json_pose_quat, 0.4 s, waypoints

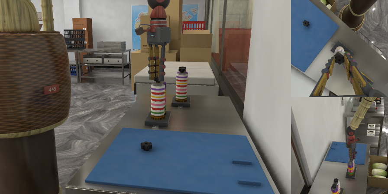R 449 304 193, 0 0 -100, -89 45 0, 32. Base. Camera 935 -570 361, -51 82 -25, 85 53 0
{"arm": {"position": [0.449, 0.304, 0.193], "rotation": [0.000, -0.525, 0.851, -0.001], "gripper": 0.032}, "base": [0.000, 0.000, 0.000]}

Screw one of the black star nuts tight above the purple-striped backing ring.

{"arm": {"position": [0.450, 0.304, 0.193], "rotation": [-0.002, -0.133, 0.991, 0.001], "gripper": 0.001}}
